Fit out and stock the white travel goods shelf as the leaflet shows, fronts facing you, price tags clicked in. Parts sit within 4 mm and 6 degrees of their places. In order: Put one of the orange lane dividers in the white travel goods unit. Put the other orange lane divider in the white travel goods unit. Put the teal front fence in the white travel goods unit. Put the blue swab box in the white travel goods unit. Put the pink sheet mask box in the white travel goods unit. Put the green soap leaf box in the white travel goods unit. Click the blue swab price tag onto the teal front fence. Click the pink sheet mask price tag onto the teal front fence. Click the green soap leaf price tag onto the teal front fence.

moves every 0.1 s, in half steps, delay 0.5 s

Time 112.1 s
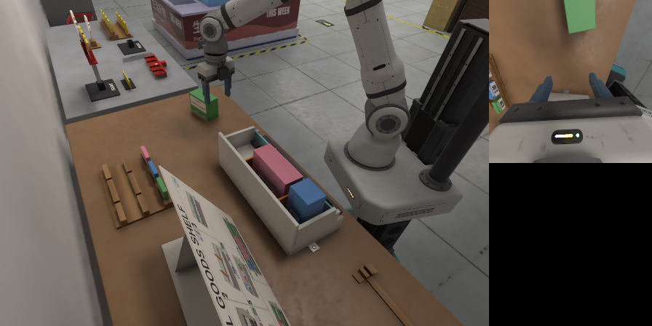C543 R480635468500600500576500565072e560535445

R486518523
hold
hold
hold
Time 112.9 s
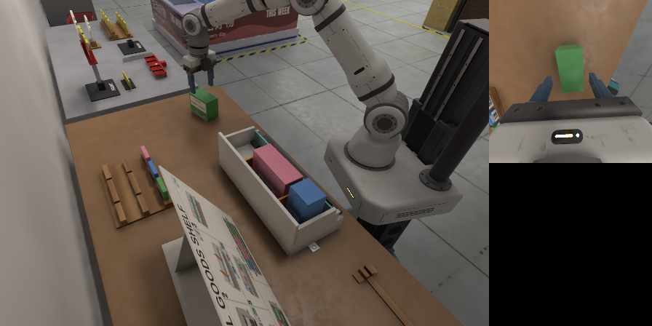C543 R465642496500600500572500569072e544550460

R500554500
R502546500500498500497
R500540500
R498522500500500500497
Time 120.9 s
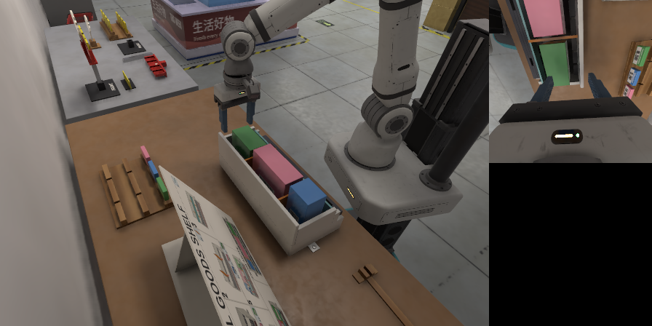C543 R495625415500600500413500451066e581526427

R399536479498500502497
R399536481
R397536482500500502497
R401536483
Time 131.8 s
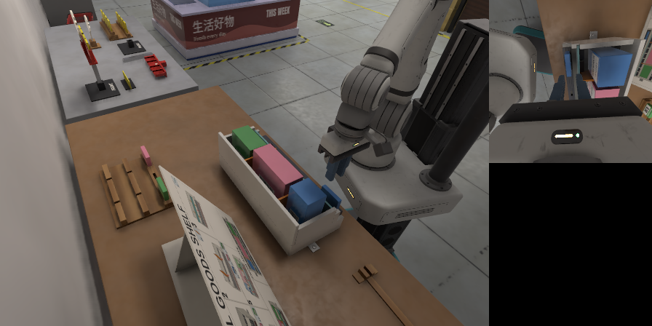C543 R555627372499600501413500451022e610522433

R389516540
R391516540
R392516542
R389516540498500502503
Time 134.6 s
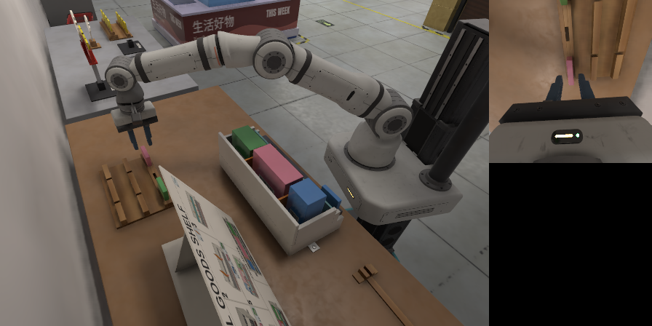C543 R427649421500600500413500451031e519577426

R500540500
R500534500
R500526500
R500514500
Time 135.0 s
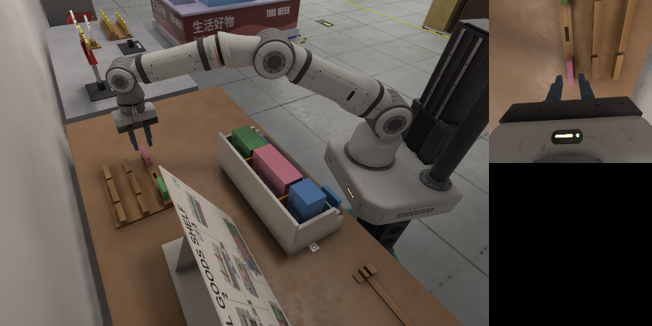C543 R427650421500600500413500451031e519577426

hold
hold
R502498502500500500469
hold
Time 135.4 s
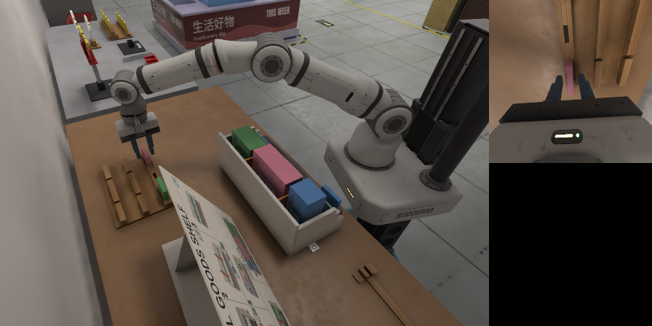C543 R426658421500600500413500451031e518580426

hold
R500500500
hold
hold
hold
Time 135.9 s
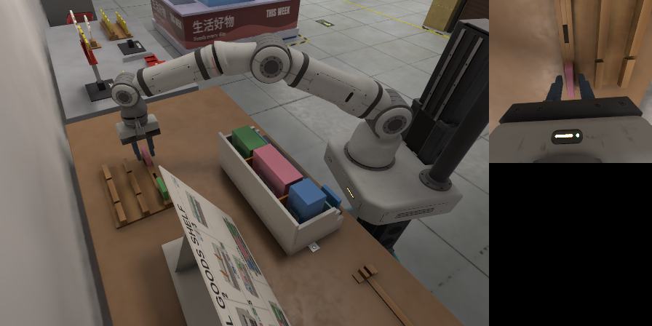C543 R427659421500600500413500451031e517580426

hold
R500472500
R502444500
R508416499
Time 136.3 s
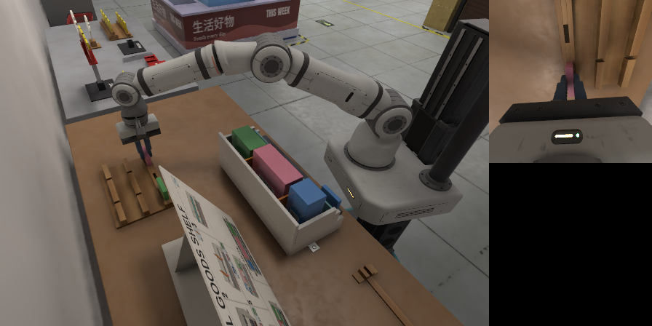C543 R427659422500600500413500451012e517580426

R518410497
R541414491
R569428486
R592446482
R606462479
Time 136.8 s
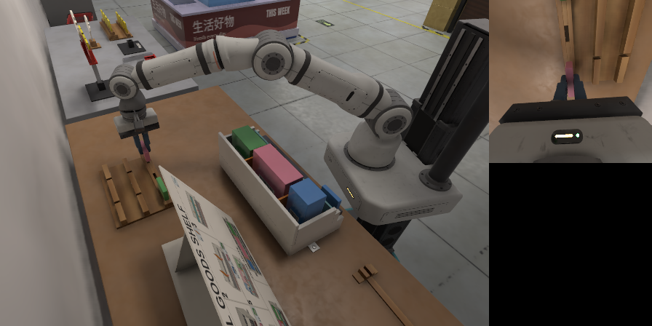C543 R427652421500600500413500451012e518578426

R612474478
R614474478
R612476478
R612476478
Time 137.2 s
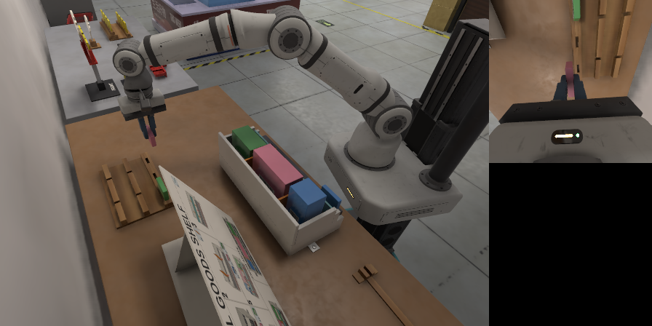C543 R437636419499600500413500451012e527564425

R612476480
R614474478
R612474478
R612476478
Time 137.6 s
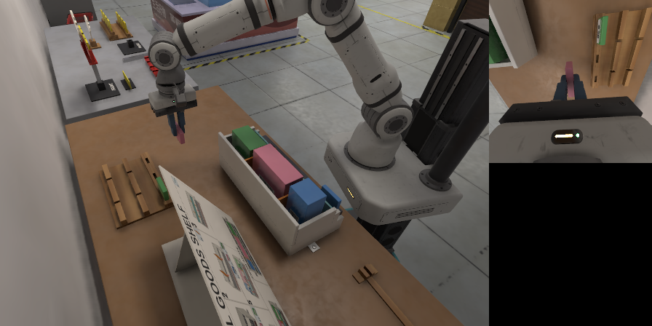C543 R459630415499600500413499451012e546545424

R612476480
R612476478
R612474478
R612474478
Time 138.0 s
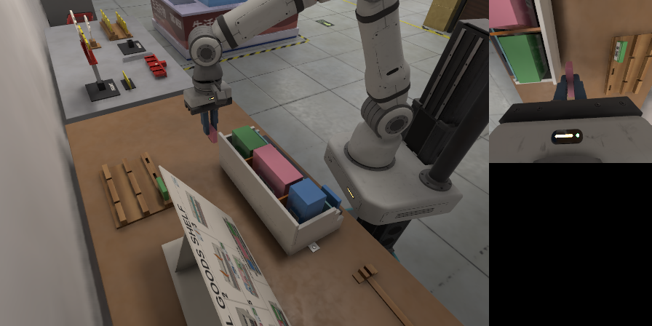C543 R482625410499600500413499451012e565532424

R612476478
R612480476
R610496476
R604520479
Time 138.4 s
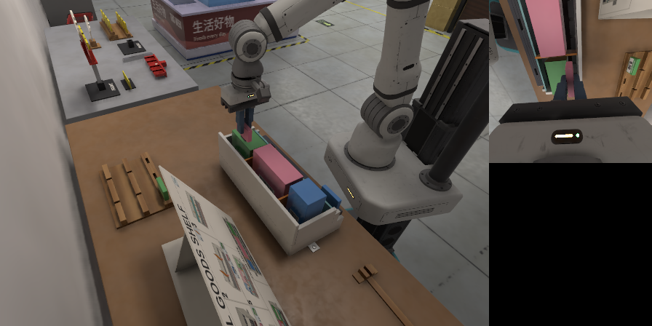C543 R505621405499600500413499451012e586525426

R580556484
R551586489
R523600494
R508596499
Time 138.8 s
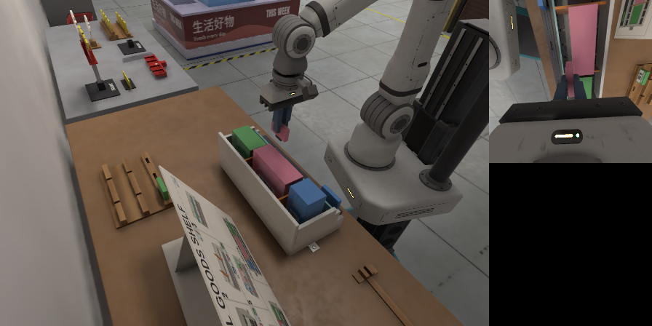C543 R528616401499600500413499451012e607522431

R502574500
R500552500
R500524500
R500508500
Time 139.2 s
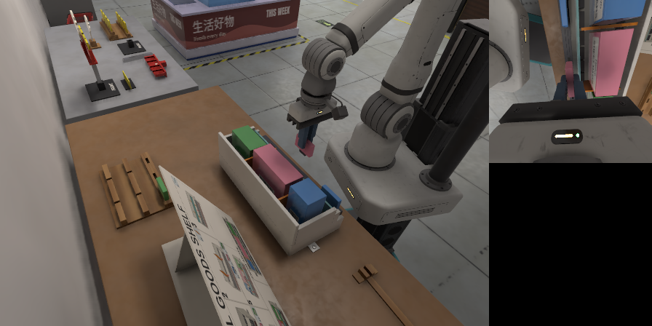C543 R543629398500600500413500451012e615523435

hold
hold
hold
R500506500
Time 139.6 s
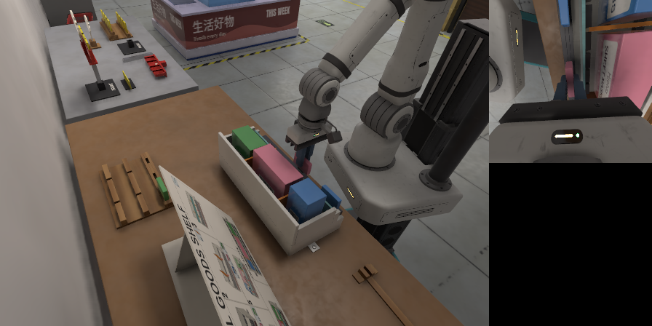C543 R544644398500600500413500451012e606522430

R500512498502498500500
R500516498
R500514498
R500514500
R500514500
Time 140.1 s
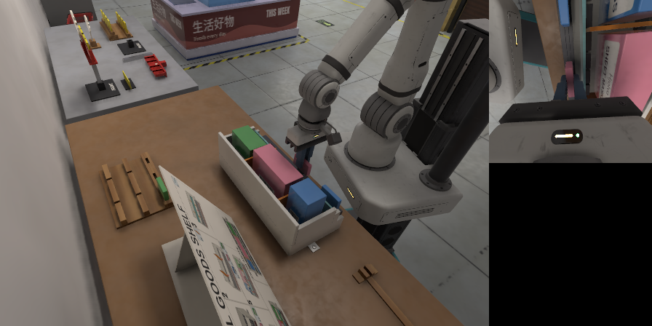C543 R544644398500600500413500451012e605522429

hold
hold
hold
R500500500
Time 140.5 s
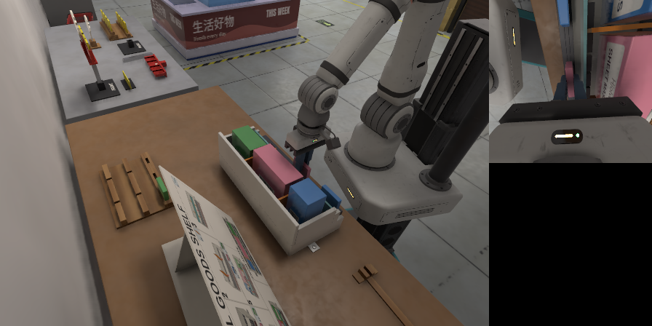C543 R543647397500600501413501450012e602523428

R500502500
R500506500
R500514500
R500518500
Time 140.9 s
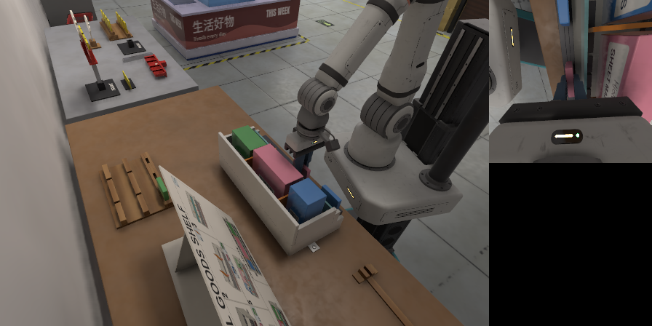C543 R543648397500600501413500450012e601523427

R500522500
R500524500
R500522500
R500516500
R500510500
R500502500
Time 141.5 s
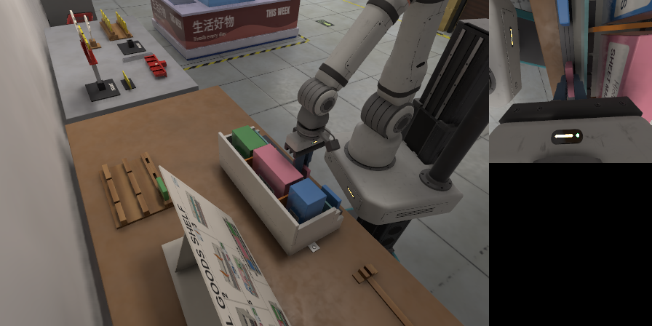C543 R543648397500600501413500450012e600523427

R500498500
R500496500
hold
hold
R500496500500500500510
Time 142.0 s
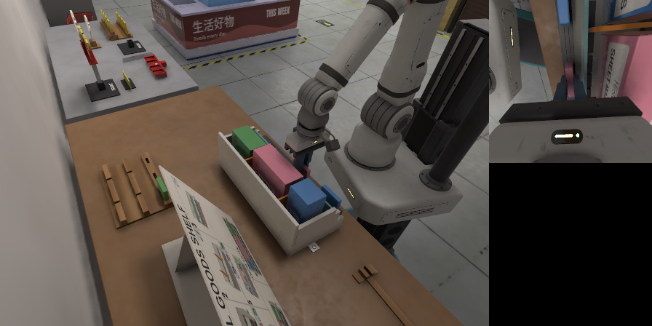C543 R543648397500600501413500450012e601523427

hold
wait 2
R500486500
R500458500
R500428500
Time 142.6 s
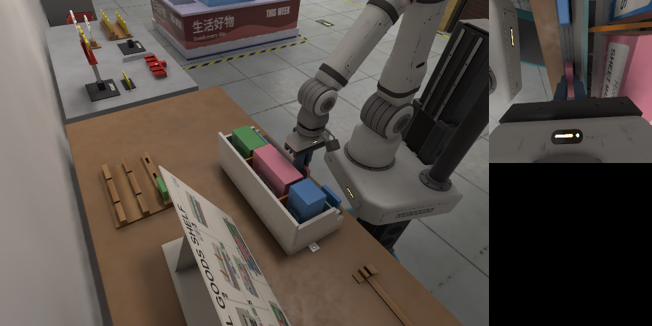C543 R543648397500600500413500450016e601523428

R498410500
R481410497
R457416496
R425440491502500500503
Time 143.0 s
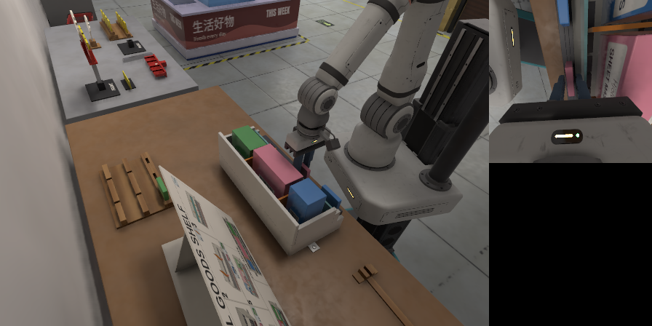C543 R543647397500600501413500450022e602523428

R403472489
R388500487
R382514487
R380520487
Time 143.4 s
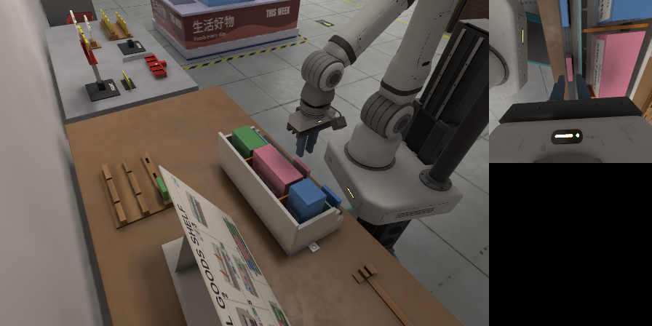C543 R542631397499600500413500450022e612522434

R380522487
R380522487498502500503
R382522487
R382522487
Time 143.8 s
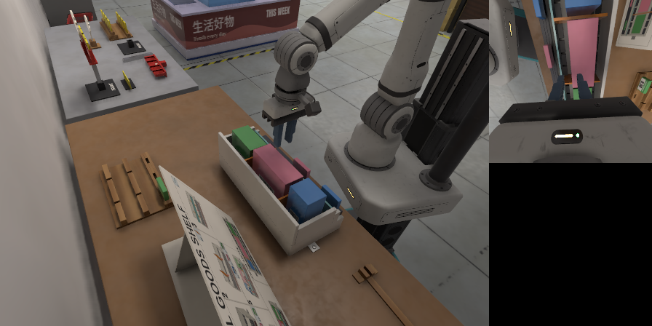C543 R524623395500600501413501450025e601523428

R382522487
R382520487
R382520487
R382522487500500502504
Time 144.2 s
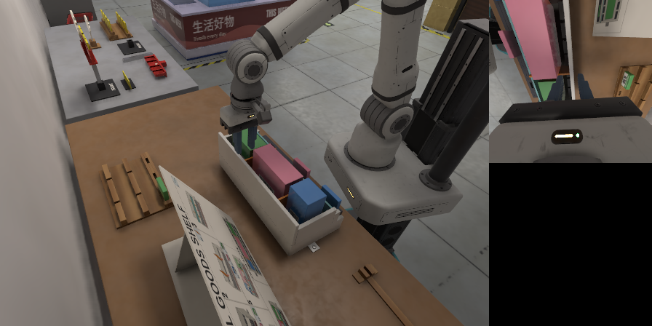C543 R500627393501600501413501450028e578527420

R382522487
R396536488498500502500
R421558492
R452566494
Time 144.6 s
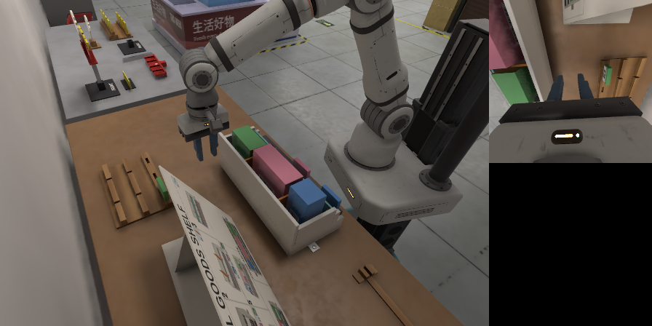C543 R476631390501600501413501451028e558537415

R479558498
R496536499
R502516500
hold
